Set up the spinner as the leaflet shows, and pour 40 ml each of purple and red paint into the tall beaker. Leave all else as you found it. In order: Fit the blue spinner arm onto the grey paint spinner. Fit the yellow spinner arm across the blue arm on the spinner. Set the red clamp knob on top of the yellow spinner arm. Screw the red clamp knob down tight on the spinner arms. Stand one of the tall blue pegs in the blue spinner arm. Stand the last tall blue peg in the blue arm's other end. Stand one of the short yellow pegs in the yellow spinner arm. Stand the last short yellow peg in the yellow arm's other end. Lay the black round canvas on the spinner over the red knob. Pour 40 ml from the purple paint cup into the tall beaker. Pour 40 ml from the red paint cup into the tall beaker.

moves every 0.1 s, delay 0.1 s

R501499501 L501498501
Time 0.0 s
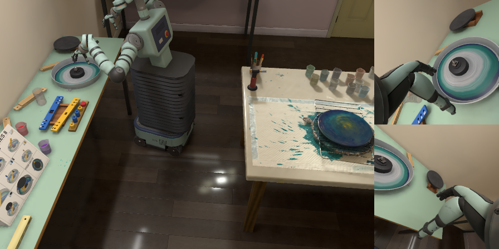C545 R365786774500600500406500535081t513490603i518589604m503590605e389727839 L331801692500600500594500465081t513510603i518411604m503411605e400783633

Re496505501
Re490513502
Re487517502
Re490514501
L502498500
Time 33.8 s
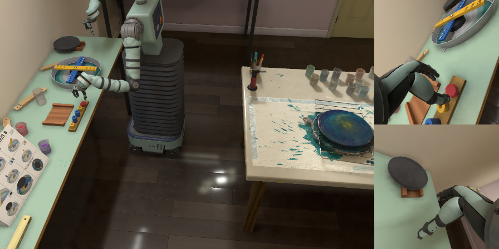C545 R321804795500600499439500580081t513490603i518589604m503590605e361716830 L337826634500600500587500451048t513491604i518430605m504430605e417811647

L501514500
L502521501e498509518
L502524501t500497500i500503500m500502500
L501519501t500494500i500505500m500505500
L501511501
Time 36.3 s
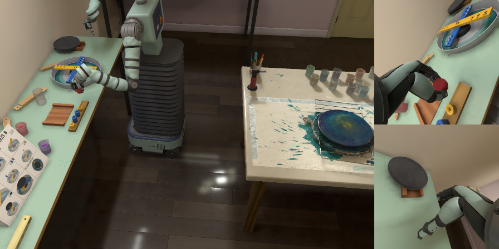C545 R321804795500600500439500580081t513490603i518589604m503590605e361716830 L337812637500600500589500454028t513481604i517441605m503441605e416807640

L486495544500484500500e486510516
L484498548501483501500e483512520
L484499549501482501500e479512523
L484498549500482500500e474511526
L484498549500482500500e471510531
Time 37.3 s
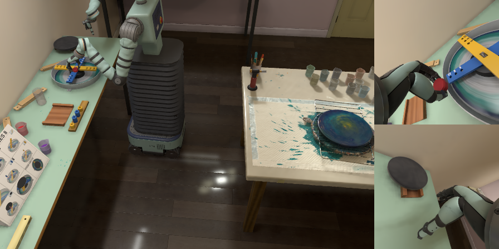C545 R321804795500600500439500580081t513490603i518589604m503590605e361716830 L319810687500600500598500519028t513481604i517441605m503441605e391816670

L484499548500482500500e477493544
L485499547501482501500e481492547
L487502541501485501500e486492538
L490508532500488500500e490493525
L495515518500493500500
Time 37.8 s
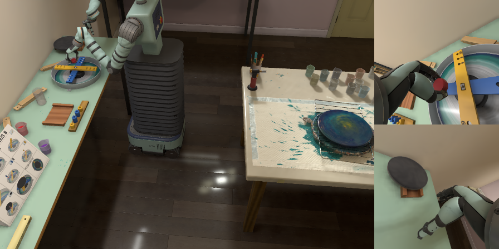C545 R321805795500600499439500580081t513490603i518589604m503590605e361716830 L310811713500600500586500551028t513481604i517441605m503441605e380813694

L499520506
L501518500501500501500
L501514499
L501509499
L501504500500500500500
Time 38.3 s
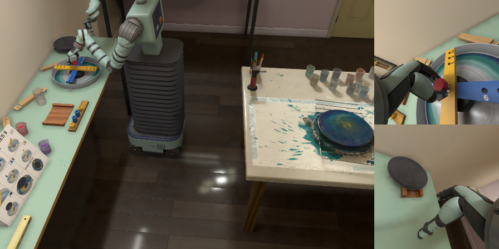C545 R321804795500600499439500580081t513490603i518589604m503590605e361716830 L308821718500600500583500556028t513481604i517441605m503441605e381813693

L501501500
hold
hold
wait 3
L501499499
hold
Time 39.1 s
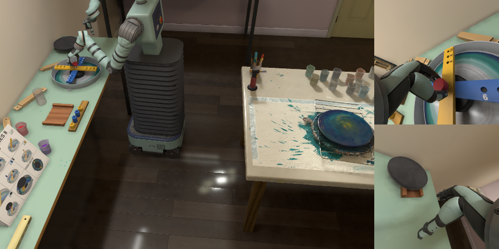C545 R321804795500600499439500580081t513490603i518589604m503590605e361716830 L308822718500600500583500556028t513481604i517441605m503441605e381813692

hold
hold
L500500499499500501500
L500502499498500502500
L500504499
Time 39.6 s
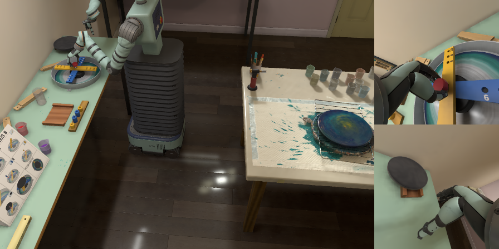C545 R321804795500600499439500580081t513490603i518589604m503590605e361716830 L308823717499600499583502556028t513481604i517441605m503441605e381813691

L501504500
L501504500
L501503499
L501501499
hold
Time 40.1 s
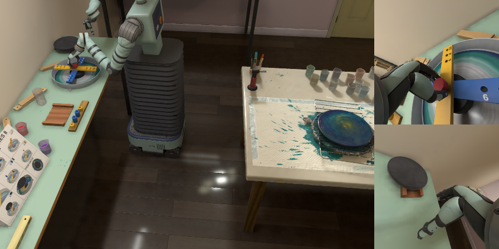C545 R321804795500600499439500580081t513490603i518589604m503590605e361716830 L307826717498600498583503556028t513481604i518441605m503441605e381814689

hold
L501500499501502499500t501487497i500510498m500504499
L501499499502507498500t499500500i500501500m500501500e496499487
L501499499502525498500t500499500e490493457
L501500499501544499500i500501500m500501500
L502500498500552500500i500502500m501500500
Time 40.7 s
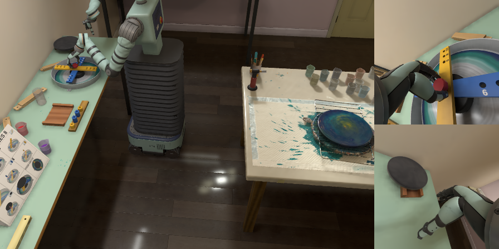C545 R321805795500600499439501579081t513490603i518589604m503590605e361716830 L307825717500600500591501541031t513483604i518440606m503440605e379813681

L502499499500554500500t499490499i500506499m500501500
L501498499500555499500t499483497i500511497m500504499
L501498499501555499500t499479495i499515496m500506498
L501498499501554499500t499481495
L500497499501554500500t499484496i499512497e483477488
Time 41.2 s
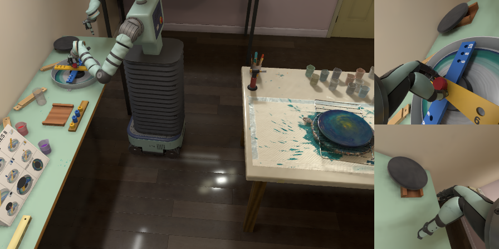C545 R321804795500600499439500580081t513490603i518589604m503590605e361716830 L308826717500600499583499444028t514481604i518440606m503441605e374798650

L500497499501554500500t499486497i500511498m501505499
L500498499501554500500t498488497i500510498e475485511
L500498499500554500500t498489498m500504499
L501498500500554500500t498491498i499509498m500503499
L501498500500554500500t499493498i499508498
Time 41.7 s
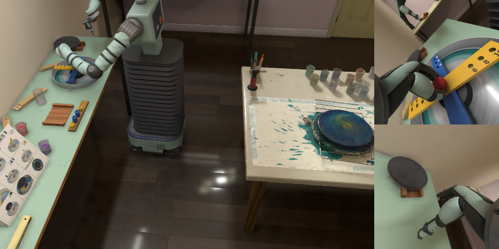C545 R321804795500600499439500580081t513490603i518589604m503590605e361716830 L308826717500600499496499400029t514481604i518439606m504440605e362788651

L501497500500554500500i499507498
L501497500500555500500t500493499
L501497500499554500500t500493499i500506499
L501497500499553500500t500498500i500502500m500501500
L501497500499549500500t500500499i500499500m500499500
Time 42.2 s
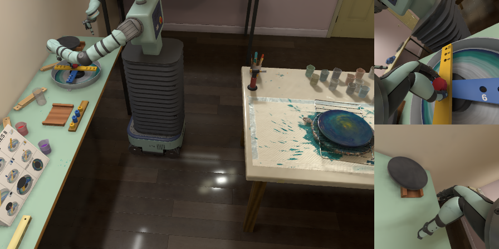C545 R321805795500600499439500580081t513490603i518589604m503590605e361716830 L308826717500600500412500452030t513482604i518440605m503440605e346777669

L501497500499531501500t500501500i500498500m500498500
Lt499501500i500497500m500498500
Lt499502500i500497500m500497500
Lt499505500i500495500m500495500
Lt500505500
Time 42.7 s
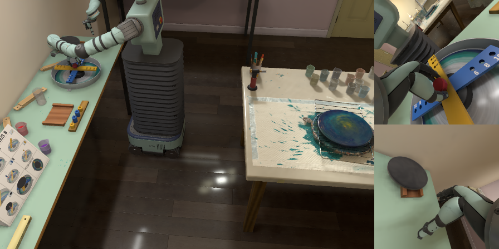C545 R321804795500600499439500579081t513490603i518589604m503590605e361716830 L308826717500600500400500497035t513484604i518437606m503438605e343773678

Lt500503500
L501499501500499500500
L501498500500492500500
L502496500500483500500
L502497499500468500500
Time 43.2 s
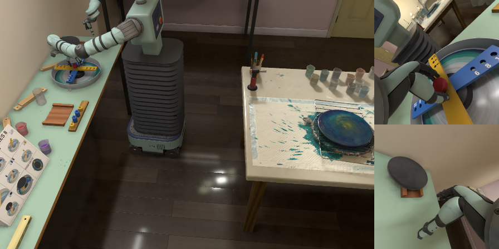C545 R321805795500600499439500580081t513490603i518589604m503590605e362716830 L307826717500600500400500492043t513488604i518433606m503433605e343773678

L502498499500455500500
L501498499501449500500e517513463
L501499500501448500500
L501499500501448500500
L501499500501447501500
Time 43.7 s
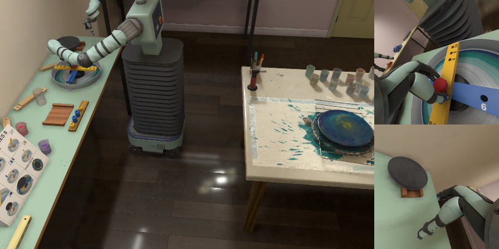C545 R321804795500600499439500580081t513490603i518589604m503590605e362716830 L308825717500600499437499423043t513488604i518433606m503433605e350779661

L501498500501447501500
L501498500501448500500
L501498500501448500500e523509480
L501499501501448501500
L501498501501449501500e516514497
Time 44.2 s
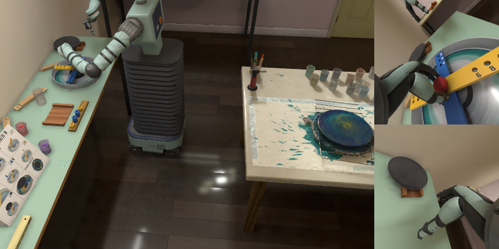C545 R321804795500600499439500580081t513490603i518589604m503590605e361716830 L308825717501600499531499405043t513488604i518433606m503433605e365785644

L502498501501449500500
L502499501500448500500
L501499501499447501500
L500498501499448501500e502531541
L501498501500448500500t500496500i500503500m500503500
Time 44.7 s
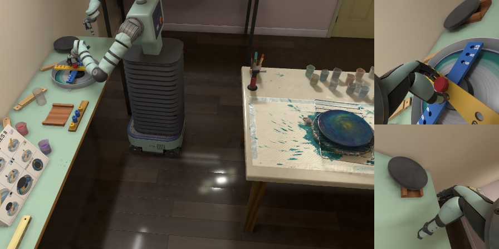C545 R321804795500600499439500580081t513490603i518589604m503590605e361716830 L308826717501600500596500473043t513488604i518433606m503433605e370795649

L502499501499447500500t500494500i500505500m500505500
L502499501498452500500i500505500m500505500
L502499502498472500500t500501500i500506500m500505500
L502499502498496500500t501498500i500501500m501500500
L501499500499522500500t501492499i500504499m500501499
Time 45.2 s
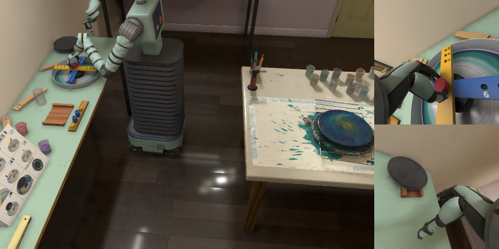C545 R321804795500600499439500580081t513490603i518589604m503590605e361716830 L308825717500600501584500554034t512485605i518438606m503438605e374809678

L501499499500541500500t501483497i500509498m500504499
L501499498500550500500t501480495i499512497m500507498
L501499498500551500500
L501498499500551499500t499481495i499513497
L501498499500551499500t498482495
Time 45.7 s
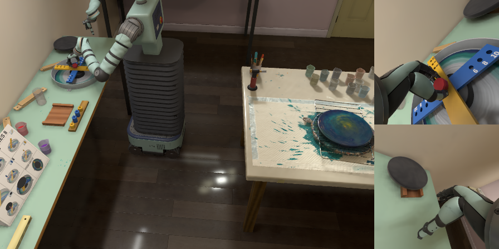C545 R321804795500600499439500580081t513490603i518589604m503590605e361716830 L308826717499600500599500487028t515481604i518440605m503441605e370797653

L500498498500551500500m501505499
L500498498500551500500
L500498498500551500500e486482498
L500498499500550500500
L500498499500550499500t497484496m500506498
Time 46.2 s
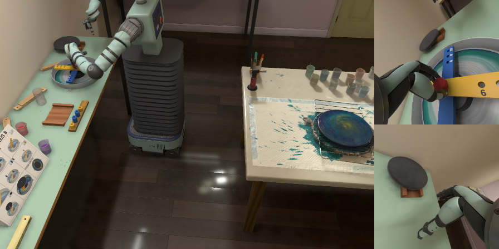C545 R321804795500600499439500580081t513490603i518589604m503590605e361716830 L308826717500600499546499411028t515480604i518439605m504440605e366784642

L500498499500551499500
L500498499500552500500t497485496i500512497
L500498500500552500500t498486496
L500498500500551500500
L500498500499551500500t499490498i499509498m500505499
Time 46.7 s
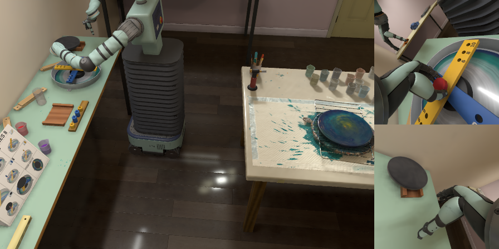C545 R321804795500600499439500580081t513490603i518589604m503590605e361716830 L308826717500600500454500411028t513480604i518439605m503440605e353778655

L501498500499551500500t500496500i499503500m500502500
L501498500499548500500t500501500i500499500m500499500
L500498501499530500500t500501500i500498500
L501498501500511500500t500502500i500497500m500498500
Lt500502500i500497500m500497500
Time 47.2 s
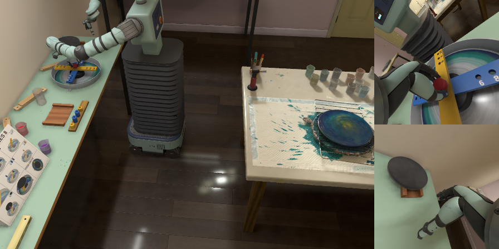C545 R321805795500600499439500579081t513490603i518589604m503590605e361716830 L307826717500600500404500472031t514482604i518438605m503438605e343772673

Lt499506500i500495500m500495500
Lt499506500i500496500
Lt499504500
L501498500500499500500
L501498500500493500500
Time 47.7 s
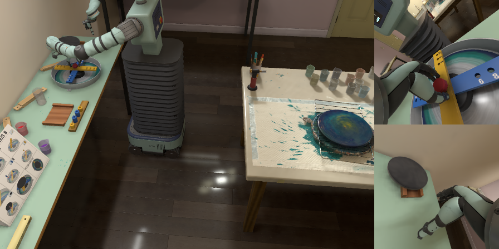C545 R321804795500600499439500580081t513490603i518589604m503590605e361716830 L308826717500600500403500475042t513488605i518433605m503434605e343772674

L501498500500483500500
L502498500500469500500
L502499500500458500500
L501499499500453500500
L501499499501451501500e524516464
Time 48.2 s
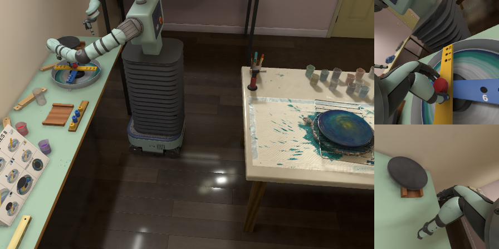C545 R321804795500600499439500580081t513490603i518589604m503590605e362716830 L308826717500600499424500436043t513488605i518433605m503433605e347775664

L501498500501451501500
L501498500501451500500
L501499500501451500500
L501499501501451501500e522507478
L502498501501452501500
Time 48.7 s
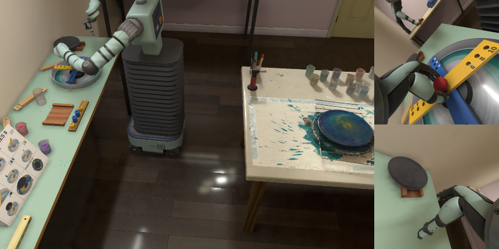C545 R321804795500600499439500580081t513490603i518589604m503590605e361716830 L308826717500600499506499400043t513488605i518433605m503433605e360780645

L502498501501452500500e515510492
L502499501501452500500
L501499501500451501500
L501498501500451501500
L501498501500451500500
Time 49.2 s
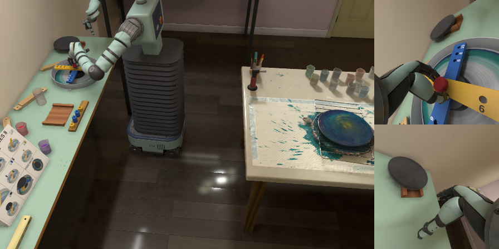C545 R321804795500600499439500580081t513490603i518589604m503590605e361716830 L308826717500600500583500445043t513488604i518433605m503433605e368787643

L501499501499451500500e500530539
L501499501499451500500t500496500i499503500m500503500
L501499501499451500500t500494500i499505500m500505500
L501499500498455500500i500505500
L502499501498474500500t499500500i500505500m500505500
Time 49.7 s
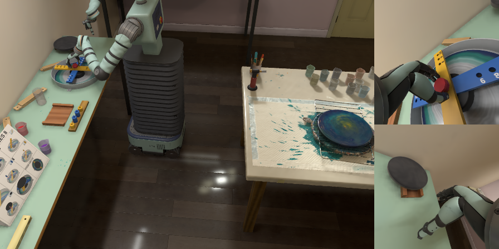C545 R321804795500600499439500580081t513490603i518589604m503590605e361716830 L307825717500600502594499534038t513486605i518435605m503436605e370803664

L502499501498497500500t500498500i500501500m501500500
L501499500499523500500t501493499i500504499m501501500
L501499499500543500500t501484497i500509498m500504499
L502499498500551500500t502480495i500512497m500506498
L501498498499552499500t500482495
